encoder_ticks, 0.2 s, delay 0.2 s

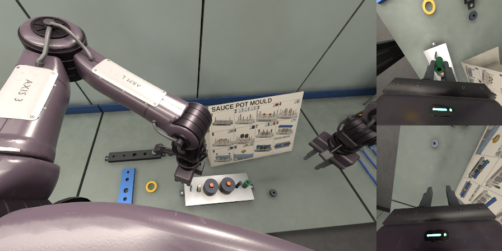R joints 106 68 -122 99 -71 3 -16, 450 -386 1033, 0 0 -100, 70 72 0, 34. L joints 100 21 -111 127 -71 -3 96, 303 51 1044, 0 0 -100, 99 -14 0, 21. Torso joints 882. Base. Camera 127 14 1583, 57 13 -81, 21 -98 0
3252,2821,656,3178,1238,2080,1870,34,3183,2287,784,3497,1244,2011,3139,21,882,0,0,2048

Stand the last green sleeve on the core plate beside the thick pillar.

3252,2820,656,3178,1236,2081,1871,34,3167,2235,757,3490,1270,1981,3182,10,881,0,0,2048
